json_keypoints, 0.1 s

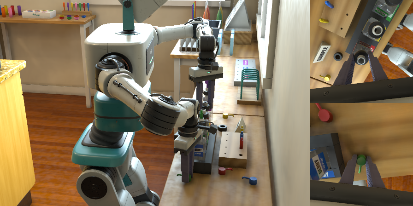R 295 -211 16, 0 0 -100, -34 -94 0, 25. L 347 113 145, 0 0 -100, -86 -51 0, 36. Base. Camera 350 -1473 815, -12 92 -38, 99 12 -2
{"right": {"points": [295.0, -210.6, 136.2, 302.7, -189.8, 16.1, 287.4, -232.0, 16.2]}, "left": {"points": [347.3, 112.5, 265.2, 323.0, 98.5, 145.2, 371.3, 126.9, 145.2]}, "base": [0.0, 0.0, 0.000]}

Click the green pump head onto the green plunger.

{"right": {"points": [295.2, -210.2, 152.2, 301.3, -193.9, 32.1, 289.3, -227.1, 32.2]}, "left": {"points": [347.3, 112.5, 266.2, 316.5, 94.7, 146.2, 377.8, 130.8, 146.2]}, "base": [0.0, -0.1, 0.000]}
